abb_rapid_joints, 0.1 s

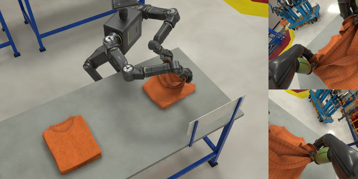R joints 91 38 -81 74 103 -65 -25, 595 -148 171, 1 1 -100, 52 85 1, 0, tips 17 45 121, 22 59 126, 4 56 124, -12 54 122, -28 55 109. L joints 110 -7 -100 89 -92 108 -39, 421 -60 167, 0 0 -100, -64 -77 0, 0, tips 17 -45 122, 21 -60 126, 4 -58 124, -13 -54 122, -28 -56 109. Torso joints 355. Base. Camera 1012 -1505 1721, -33 55 -77, 86 51 -1
T_ROB_R: MoveAbsJ [91.3,37.8,-81.5,73.7,103.4,-64.5,-25.2], vmax, fine, tool0;
T_ROB_R: g_MoveTo 0.0;
T_ROB_R: Set_thumb [16.7,45.3,121.0];
T_ROB_R: Set_index [21.7,58.7,125.6];
T_ROB_R: Set_middle [4.2,56.5,124.1];
T_ROB_R: Set_ring [-12.1,53.7,121.9];
T_ROB_R: Set_little [-27.8,55.4,109.5];
T_ROB_L: MoveAbsJ [109.9,-7.2,-99.9,89.3,-92.2,108.0,-38.6], vmax, fine, tool0;
T_ROB_L: g_MoveTo 0.0;
T_ROB_L: Set_thumb [17.0,-44.9,121.7];
T_ROB_L: Set_index [21.4,-60.3,125.6];
T_ROB_L: Set_middle [3.6,-58.0,124.2];
T_ROB_L: Set_ring [-12.9,-54.2,121.9];
T_ROB_L: Set_little [-27.6,-56.1,109.2];
Set_torso [354.6];
Set_base [0.0,0.0,0.0];

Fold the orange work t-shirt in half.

T_ROB_R: MoveAbsJ [91.1,39.0,-81.2,74.6,103.5,-64.9,-25.3], vmax, fine, tool0;
T_ROB_R: Set_thumb [17.7,57.1,115.8];
T_ROB_R: Set_index [20.5,46.7,121.3];
T_ROB_R: Set_middle [4.3,53.5,122.9];
T_ROB_R: Set_ring [-12.1,54.4,121.9];
T_ROB_R: Set_little [-27.7,56.2,109.5];
T_ROB_L: MoveAbsJ [109.8,-8.2,-99.6,88.8,-91.9,108.2,-38.1], vmax, fine, tool0;
T_ROB_L: Set_thumb [17.4,-58.0,115.9];
T_ROB_L: Set_index [20.2,-46.9,120.8];
T_ROB_L: Set_middle [4.0,-54.6,122.8];
T_ROB_L: Set_ring [-12.9,-54.1,121.9];
T_ROB_L: Set_little [-27.5,-56.6,109.2];
Set_base [3.3,5.8,-0.1];
